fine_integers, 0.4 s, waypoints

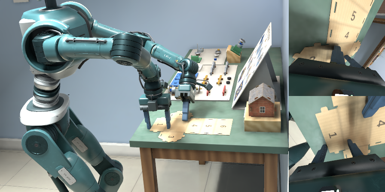R 386 -135 814, 5 -1 -100, 96 -26 5, 67. L 490 -90 815, -17 -57 -81, -21 -78 59, 0. Base. Camera 409 -1577 1476, -4 94 -35, 100 1 -10
38580,-13517,81427,24668,18810,555,6658,49003,-9022,81525,24901,-3386,-1254,0,0,0,0

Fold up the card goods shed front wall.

39204,-13746,81567,24683,18816,546,6669,49005,-9034,80334,25032,-3371,-1280,0,-7,2,-1
